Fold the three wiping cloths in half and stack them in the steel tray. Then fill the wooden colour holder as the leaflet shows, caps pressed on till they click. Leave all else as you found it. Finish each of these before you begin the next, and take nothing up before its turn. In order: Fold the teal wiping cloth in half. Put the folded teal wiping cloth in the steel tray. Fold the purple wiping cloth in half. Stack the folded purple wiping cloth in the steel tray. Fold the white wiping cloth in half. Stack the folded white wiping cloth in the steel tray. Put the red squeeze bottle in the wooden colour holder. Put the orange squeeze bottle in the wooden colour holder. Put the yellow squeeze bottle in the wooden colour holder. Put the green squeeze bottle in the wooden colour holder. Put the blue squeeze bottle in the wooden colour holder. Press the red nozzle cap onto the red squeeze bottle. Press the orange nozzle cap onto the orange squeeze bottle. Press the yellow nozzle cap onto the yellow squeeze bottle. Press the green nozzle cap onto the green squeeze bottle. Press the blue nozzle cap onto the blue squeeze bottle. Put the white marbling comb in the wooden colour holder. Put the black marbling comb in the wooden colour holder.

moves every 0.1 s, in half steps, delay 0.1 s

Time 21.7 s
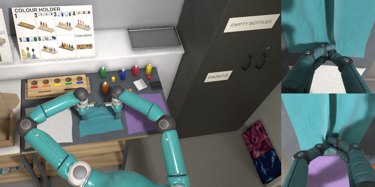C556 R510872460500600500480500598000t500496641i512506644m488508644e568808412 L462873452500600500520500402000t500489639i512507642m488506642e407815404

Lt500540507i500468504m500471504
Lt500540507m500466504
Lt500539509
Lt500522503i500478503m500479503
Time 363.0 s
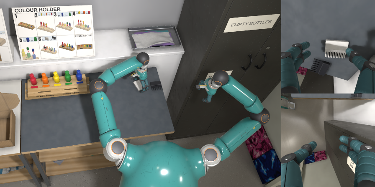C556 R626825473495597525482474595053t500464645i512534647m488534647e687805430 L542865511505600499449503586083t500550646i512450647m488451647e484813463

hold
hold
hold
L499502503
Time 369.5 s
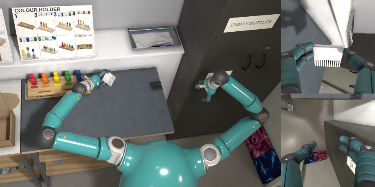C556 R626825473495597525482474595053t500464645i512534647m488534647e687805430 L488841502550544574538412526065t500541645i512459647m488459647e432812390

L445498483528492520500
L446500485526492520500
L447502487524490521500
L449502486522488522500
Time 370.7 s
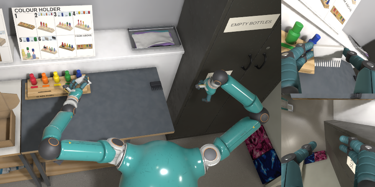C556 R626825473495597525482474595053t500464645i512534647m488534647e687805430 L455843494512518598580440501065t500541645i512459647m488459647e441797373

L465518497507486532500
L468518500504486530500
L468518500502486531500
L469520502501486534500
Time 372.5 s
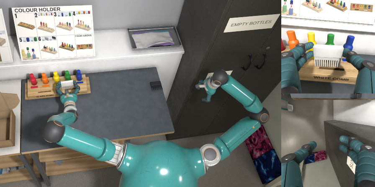C556 R626825473495597525482474595053t500464645i512534647m488534647e687805430 L438854496478510597598500522065t500541645i512459647m488459647e442793390

L509502501500502500500
L509504501500504500500
L509502501
L509502501500502500500
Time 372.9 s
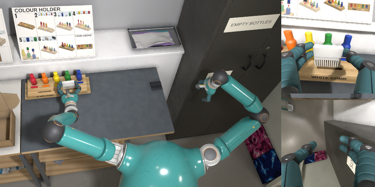C556 R626825473495597525482474595053t500464645i512534647m488534647e687805430 L439854496480510598598500520065t500541645i512459647m488459647e442794390

L509504501500502500500
L504508501
L502508499
L500508500
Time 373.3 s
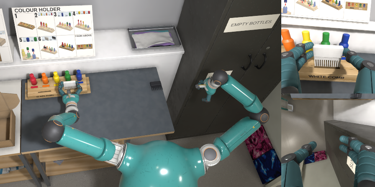C556 R626825473495597525482474595053t500464645i512534647m488534647e687805430 L441855496482510598598500518065t500541645i512459647m488459647e442794391

L500508500
L500508500
L500506500
L500504500
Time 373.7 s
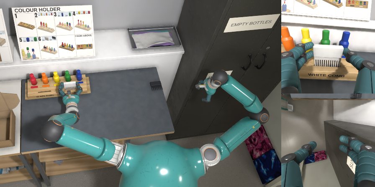C556 R626825473495597525482474595053t500464645i512534647m488534647e687805430 L441857496482510598598500518065t500541645i512459647m488459647e441795392

hold
L500502500
hold
hold
L500502500
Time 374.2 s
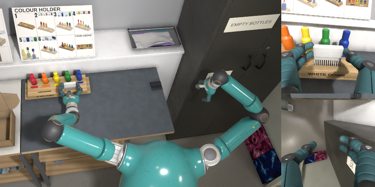C556 R626825473495597525482474595053t500464645i512534647m488534647e687805430 L441858496482510598598500518065t500541645i512459647m488459647e441796392

L500504500
L499506498
L499508498
L500510500
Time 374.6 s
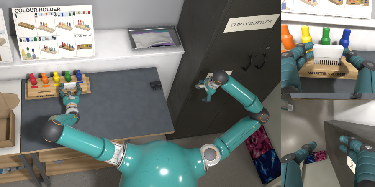C556 R626825473495597525482474595053t500464645i512534647m488534647e687805430 L441859496482510598598500518065t500541645i512459647m488459647e440796392

L500510500
L500512500
L502512499
L502510499
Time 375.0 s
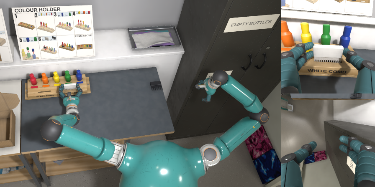C556 R626825473495597525482474595053t500464645i512534647m488534647e687805430 L441861496482510598598500518065t500541645i512459647m488459647e439798393

L500508500
L500508500
L500506500
hold
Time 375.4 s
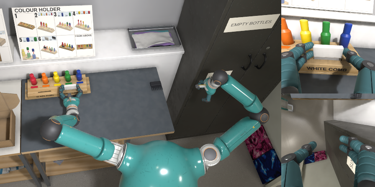C556 R626825473495597525482474595053t500464645i512534647m488534647e687805430 L441863496482510598598500518065t500541645i512459647m488459647e438799394

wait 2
L500502500
L500504500t500489498i500508499m500509499
Lt500496500i500503500m500503500
Lt500501500i500499500m500499500
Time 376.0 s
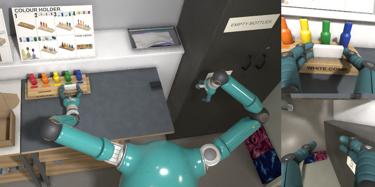C556 R626825473495597525482474595053t500464645i512534647m488534647e687805430 L441863496482510598598500518065t500541645i512459647m488459647e438800395

Lt500502500i500498500m500498500
Lt500503500i500496500m500497500
Lt500504500i500495500m500496500
Lt500507500i500493500m500493500
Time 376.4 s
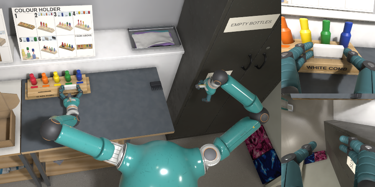C556 R626825473495597525482474595053t500464645i512534647m488534647e687805430 L441864496482510598598500518070t500544645i512457647m488457647e438800395

hold
hold
hold
hold
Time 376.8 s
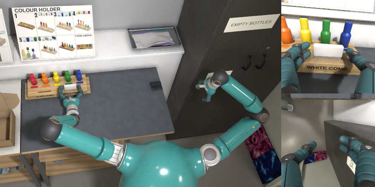C556 R626825473495597525482474595053t500464645i512534647m488534647e687805430 L441864496482510598598500518083t500551645i512451647m488451647e438800395

hold
L499498503t500495500i500502500m500502500
Lt500492500i500504500m500504500
Lt500494500i500507500m500507500
L501500502t500501500i500501500m500501500
Lt500499500i500502500m500502500
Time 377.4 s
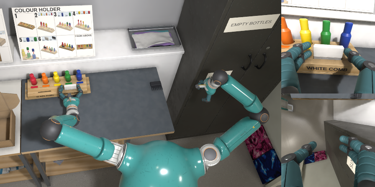C556 R626825473495597525482474595053t500464645i512534647m488534647e687805430 L441863496482510598598500518074t500545645i512454647m488454647e438800395

Lt500501500i500503500m500503500
Lt500497500i500505500m500505500
Lt500495500i500505500m500505500
Li500505500m500505500
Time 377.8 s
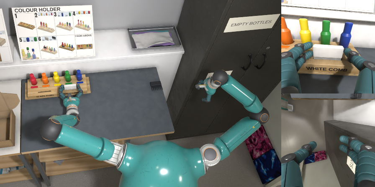C556 R626825473495597525482474595053t500464645i512534647m488534647e687805430 L441863497482510598598500518071t500545645i512457647m488457647e438800395

Lt500499500i500501500m500501500
Lt500496500i500503500m500504500
Lt500493500i500505500m500505500
hold
Lt500493499i500506499m500506499
Lt500493499
hold
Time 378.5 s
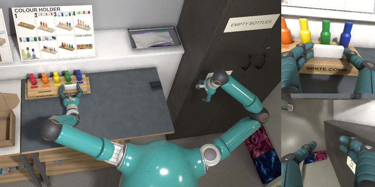C556 R626825473495597525482474595053t500464645i512534647m488534647e687805430 L441863497482510598598500518066t500543646i512460647m488460647e438800395

hold
L499500498
L500500494
L502500493
L502500493e497502492
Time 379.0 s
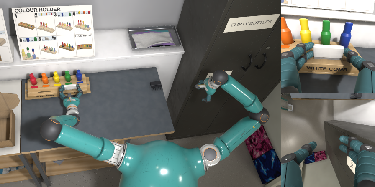C556 R626825473495597525482474595053t500464645i512534647m488534647e687805430 L441863496482510598598500518066t500543645i512460646m488460646e438800395

hold
hold
hold
Lt500496500i500502500m500503500
Lt500499500i500500501m500500501
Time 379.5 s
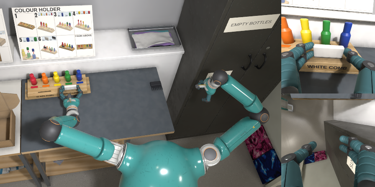C556 R626825473495597525482474595053t500464645i512534647m488534647e687805430 L441863495482510598598500519067t500543645i512460646m488459647e438800394

Lt500502500i500499500m500498500
Lt500503500i500498500m500497500
Lt500504500i500496500m500496500
Lt500507500i500492500m500492500
Lt500505500
Li500495500
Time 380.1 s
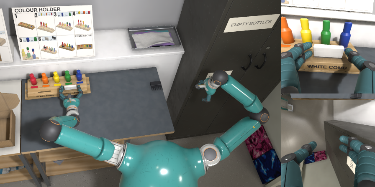C556 R626825473495597525482474595053t500464645i512534647m488534647e687805430 L441863495482510598598500519079t500549646i512454647m488453647e438800394

hold
hold
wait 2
L501488491
L502476482
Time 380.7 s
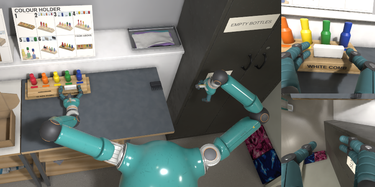C556 R626825473495597525482474595053t500464645i512534647m488534647e687805430 L441863495482510598598500519083t500551646i512451647m488450647e438800394

L505458477
L507444476502502499500
L516444486499506492500
L530452500497512484500
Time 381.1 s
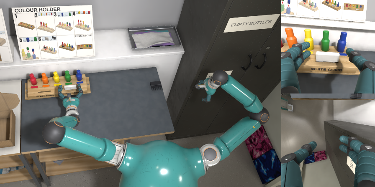C556 R626825473495597525482474595053t500464645i512534647m488534647e687805430 L443853490483510598598499517083t500551646i512451647m488450647e443792388

L542462511497516478500
L551472514495520474500
L556478514493522475500
L560478515492524477500
